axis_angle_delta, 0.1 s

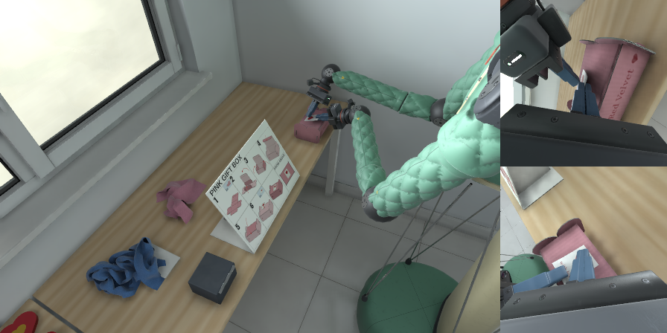R 767 -287 847, 18 61 -77, 95 -32 -3, 0. L 716 -291 845, 92 -3 -39, -39 -5 -92, 0. Base. Camera 156 858 1802, 48 -53 -70, -80 -59 -10

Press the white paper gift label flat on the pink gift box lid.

right position: 0.0 -0.1 -0.8; rotation: -0.07 -1.00 -0.02 0.1; gripper: 0.0
left position: 0.0 0.0 0.0; gripper: 0.0
base: 0.0 0.0 0.0
